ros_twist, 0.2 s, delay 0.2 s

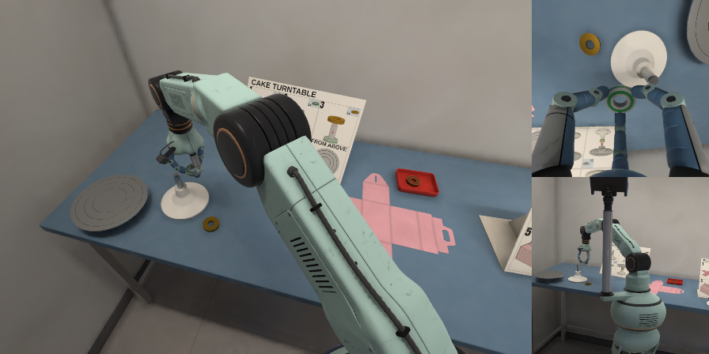R 633 201 164, 2 1 -100, 96 29 2, 38, tips 0 -26 146, 23 13 146, -25 14 146. Base. Head -20 47. Camera 44 183 708, 64 -23 -73, -34 -94 0

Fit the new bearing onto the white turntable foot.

twist: {linear: {x: 0.030, y: 0.078, z: -0.026}, angular: {x: 0.01, y: -0.03, z: 0.09}}
gripper: {position: 0.023}
thumb: {thumb_x: 0.000, thumb_y: 0.000, thumb_z: 0.000}
index: {index_x: 0.000, index_y: 0.000, index_z: 0.000}
middle: {middle_x: 0.000, middle_y: 0.000, middle_z: 0.000}
cmd_vel: {linear: {x: 0.000, y: 0.000}, angular: {z: 0.00}}
head: {pan: 0.00, tilt: 0.00}
